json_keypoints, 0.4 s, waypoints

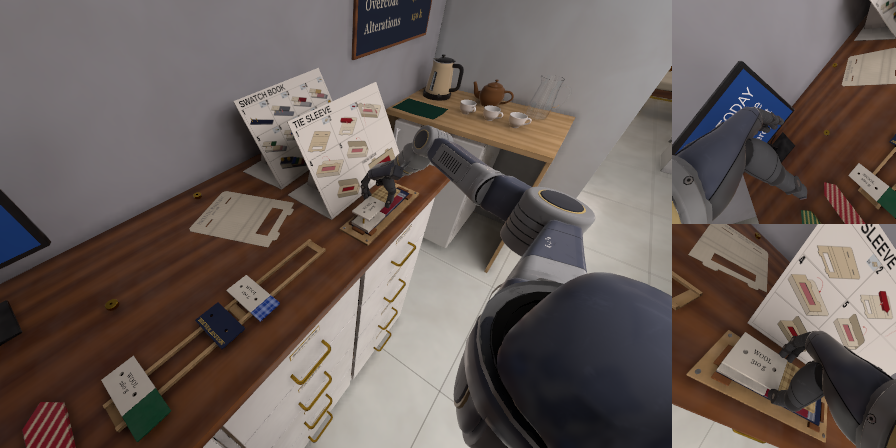R 610 -489 69, 0 0 -100, 94 34 0, 52, tips 15 14 125, 24 81 125, 7 81 125, -10 43 56, -22 42 51. L 534 255 362, 0 0 -100, -100 0 0, 96, tips 15 12 123, 21 -106 124, 4 -106 125, -13 -107 122, -28 -104 102. Base. Head -31 43. Camera 105 -44 592, 62 -38 -68, -52 -86 0
{"right": {"points": [610.0, -489.0, 188.8, 576.1, -501.3, 68.8, 643.7, -477.1, 68.7], "thumb": [15.3, 13.9, 124.7], "index": [24.0, 80.7, 125.4], "middle": [6.7, 80.9, 125.1], "ring": [-10.3, 43.0, 56.0], "little": [-22.0, 41.7, 50.8]}, "left": {"points": [534.5, 254.4, 482.5, 476.2, 254.5, 362.6, 592.2, 254.5, 362.4], "thumb": [15.1, 12.0, 123.1], "index": [21.1, -105.7, 124.2], "middle": [4.0, -106.2, 125.3], "ring": [-12.5, -106.9, 121.5], "little": [-28.1, -104.4, 102.2]}, "base": [0.0, 0.0, 0.000], "head": [-0.541, 0.752]}

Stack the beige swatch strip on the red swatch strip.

{"right": {"points": [608.5, -488.1, 172.8, 581.4, -497.8, 52.8, 634.9, -478.6, 52.7], "thumb": [17.4, 48.2, 115.6], "index": [22.4, 62.6, 122.4], "middle": [6.2, 62.8, 121.0], "ring": [-10.6, 42.4, 55.8], "little": [-21.3, 40.9, 51.4]}, "left": {"points": [534.7, 255.3, 481.7, 476.5, 255.3, 361.8, 592.5, 255.3, 361.6]}, "base": [0.3, -0.3, 0.000]}
